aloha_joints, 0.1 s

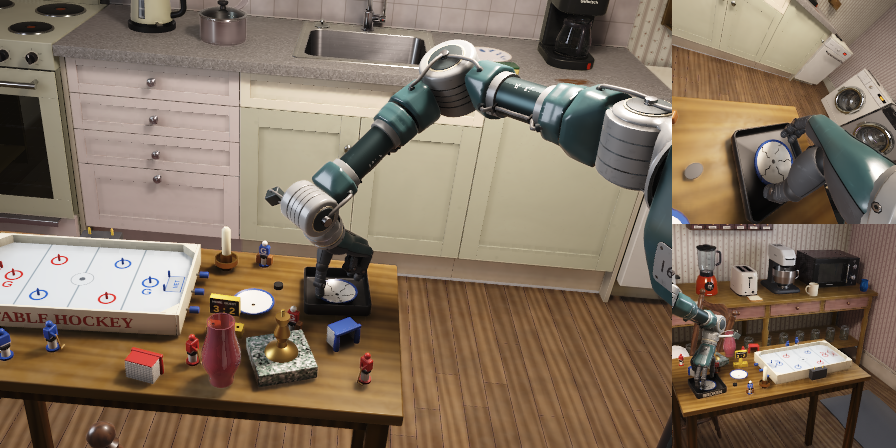R joints 85 77 -119 93 -99 93 -8, 331 -495 37, 1 0 -100, -89 -45 -1, 75, tips 15 1 124, 24 92 126, 6 91 125, -10 42 56, -22 42 51. Torso joints 601. Camera 743 473 770, -33 -80 -50, -94 34 7
[1.478, 1.336, -2.069, 1.616, -1.731, 1.615, -0.134, 0.78, 0.015, 0.001, 0.124, 0.024, 0.092, 0.126, 0.006, 0.091, 0.125, -0.010, 0.042, 0.056, -0.022, 0.042, 0.051, 0.601]

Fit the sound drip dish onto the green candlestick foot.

[1.530, 1.355, -2.049, 1.676, -1.820, 1.671, -0.240, 0.84, 0.015, 0.000, 0.124, 0.024, 0.095, 0.126, 0.006, 0.095, 0.125, -0.010, 0.041, 0.060, -0.021, 0.039, 0.056, 0.601]
